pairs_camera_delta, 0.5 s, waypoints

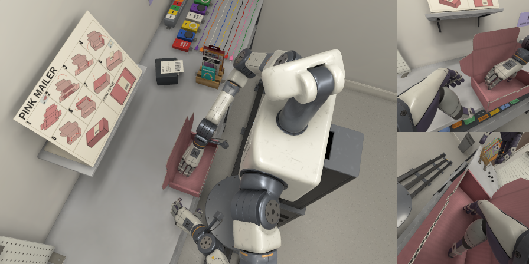R -29 145 1415, -19 33 92, -39 84 -38, 96, tips 15 -13 123, 21 106 124, 6 102 125, -13 107 122, -28 105 102. L -37 293 1207, 5 -17 98, 90 43 3, 71, tips 15 -4 124, 21 -90 125, 4 -89 125, -13 -90 122, -28 -92 108. Base. Camera 2122, 1 -42 -91

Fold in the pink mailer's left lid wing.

R: position x=-95 y=-18 z=+17 rotation rx=+1.1 ry=+0.8 rz=+0.1 thumb thumb_x=+0 thumb_y=+0 thumb_z=+0 index index_x=+0 index_y=-1 index_z=+0 middle middle_x=-3 middle_y=+6 middle_z=+1 little little_x=+0 little_y=+0 little_z=+0 | L: position x=-2 y=+0 z=+1 rotation rx=+0.0 ry=+0.1 rz=-0.1 grip=+1 thumb thumb_x=+0 thumb_y=+0 thumb_z=+0 index index_x=+0 index_y=-1 index_z=+0 middle middle_x=+0 middle_y=+0 middle_z=+0 ring ring_x=+0 ring_y=+0 ring_z=+0 little little_x=+0 little_y=-1 little_z=+0 | base forward=+0 left=+1 turn_left=+0.0
